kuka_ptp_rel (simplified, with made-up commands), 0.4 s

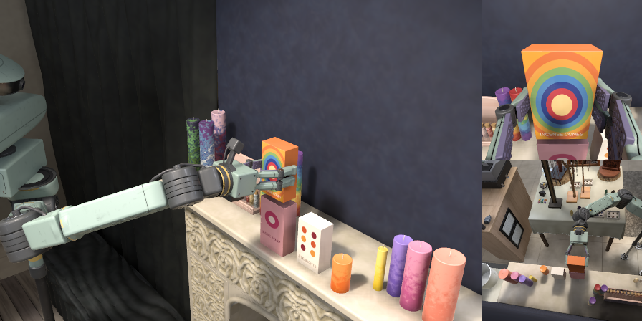R joints 70 110 -76 71 -17 47 -54, 884 -133 1251, 70 70 -14, 71 -71 0, 73. Torso joints 613. Camera 912 -1144 1734, -10 90 -42, 99 10 0

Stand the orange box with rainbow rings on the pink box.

PTP_REL {A1 0.42, A2 -0.86, A3 -0.31, A4 1.06, A5 -0.09, A6 -0.64, A7 -0.68}
GRIP(71.0)
